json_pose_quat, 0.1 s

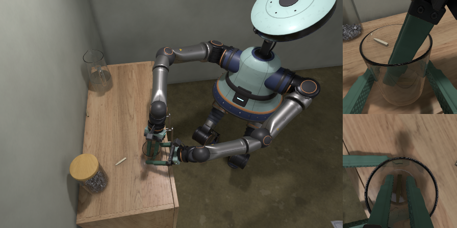R 643 -180 46, 40 10 -91, 25 -97 0, 20. L 638 -188 35, 38 -85 -37, -91 -41 0, 74. Camera 938 129 917, -49 -34 -80, -59 81 1
{"right": {"position": [0.643, -0.180, 0.046], "rotation": [0.027, -0.970, -0.124, -0.210], "gripper": 0.020}, "left": {"position": [0.638, -0.188, 0.035], "rotation": [0.304, 0.694, -0.450, 0.473], "gripper": 0.074}}

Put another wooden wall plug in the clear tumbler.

{"right": {"position": [0.641, -0.180, 0.063]}, "left": {"gripper": 0.067}}
